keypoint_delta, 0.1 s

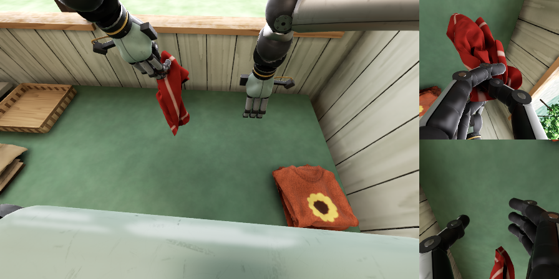R 149 420 414, 2 99 14, -7 14 -99, 60, tips 0 -40 145, 23 38 146, 0 38 146, -23 38 147. L -139 274 419, 25 87 42, -6 -42 91, 0, tips 0 -5 140, 23 13 139, 0 -18 151, -23 9 140. Base. Head 5 57. Camera 651, 0 84 54, 100 0 0

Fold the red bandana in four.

R500500500501499504500501495t500500500i500501500m500501500r500500500 L500500500t500484488i500501500m500529488r500501499 B500500500 E500499
